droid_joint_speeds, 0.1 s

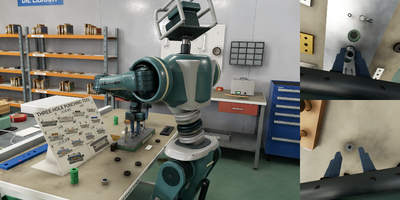R joints 86 36 -121 55 -72 61 -130, 572 -348 52, 0 0 -100, -57 -82 0, 40. L joints 81 -3 -110 80 -96 69 15, 397 -80 56, 0 1 -100, -94 -34 0, 22. Torso joints 471. Base. Camera -595 982 561, 63 -75 -21, -77 -64 2

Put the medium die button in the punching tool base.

[-0.27, -0.16, 0.07, -0.40, 0.07, -0.07, -0.21, 0.64, 0.00, -0.01, 0.00, 0.02, -0.01, 0.00, 0.03, 1.00, 0.000, 0.000, 0.000, 0.00]
